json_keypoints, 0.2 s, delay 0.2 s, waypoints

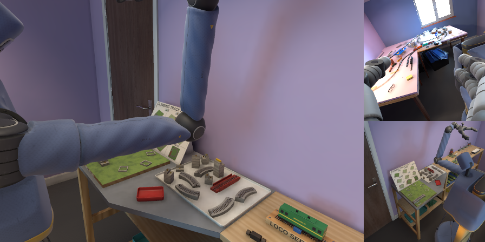R 306 -421 724, -99 4 -16, 10 93 -37, 125, tips 0 -74 176, 15 73 178, -15 73 178. Camera 98 -824 566, 63 72 -29, 76 -65 2
{"arm": {"points": [424.6, -425.6, 743.1, 299.3, -488.1, 750.1, 313.2, -354.0, 697.2], "thumb": [0.0, -74.5, 176.4], "index": [15.2, 72.8, 178.1], "middle": [-15.2, 72.8, 178.1]}}

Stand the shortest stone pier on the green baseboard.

{"arm": {"points": [434.4, -381.7, 749.2, 297.6, -410.7, 759.1, 343.8, -286.9, 699.3], "thumb": [0.0, -74.6, 176.4], "index": [15.2, 72.6, 177.6], "middle": [-15.2, 72.6, 177.6]}}
